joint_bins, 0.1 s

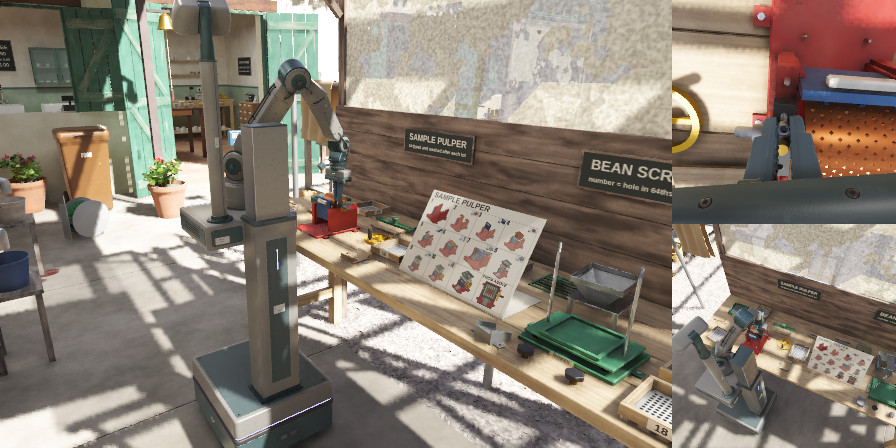R joints 145 30 49 127 -38 38 -170, -34 -378 154, 1 0 -100, 98 18 1, 9. Torso joints 570. Base. Camera -1582 695 652, 78 -54 -31, -57 -82 0

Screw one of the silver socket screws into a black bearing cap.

127 129 127 128 127 127 129 0 128 128 128 128
